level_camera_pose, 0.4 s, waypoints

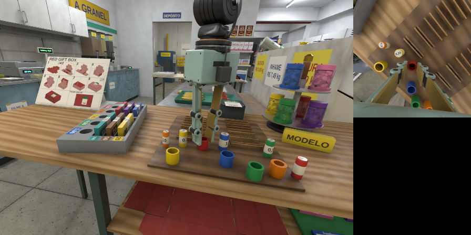R 91 216 441, 0 100 0, 88 0 47, 34. Camera 275, 1 34 94, 100 -4 0
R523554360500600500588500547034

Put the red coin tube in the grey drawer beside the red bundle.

R517537365500600500587500550000
